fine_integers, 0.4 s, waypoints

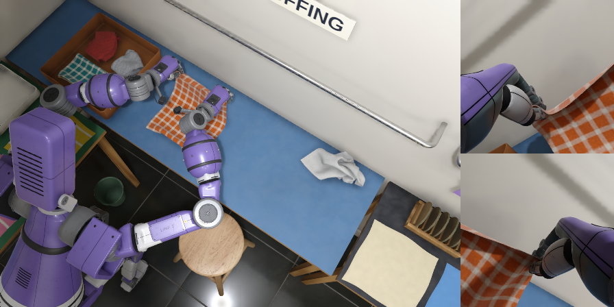R 734 -229 931, 47 -5 -88, 88 -8 47, 0, tips 15 40 125, 22 51 126, 5 50 126, -13 47 121. L 751 -33 930, 47 -4 -88, -88 8 -47, 0, tips 16 -40 125, 22 -51 126, 5 -44 124, -12 -47 122. Base. Camera 156 -570 2126, 31 16 -93, 49 -87 1
73376,-22948,93092,20276,18470,4566,0,1509,3987,12481,2152,5060,12576,464,4956,12643,-1271,4707,12140,75134,-3311,93028,-18647,20388,-5075,0,1645,-3964,12459,2190,-5090,12587,459,-4389,12397,-1245,-4693,12164,0,0,0

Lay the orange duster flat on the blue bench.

77887,-23411,88045,20742,18867,4018,0,2038,7865,10299,1849,2650,11307,493,3591,11853,-1271,4745,12166,79657,-3803,88057,-19093,20855,-4480,0,2038,-7744,10341,1797,-2646,11369,575,-3572,11884,-1243,-4733,12151,-12,-7,0
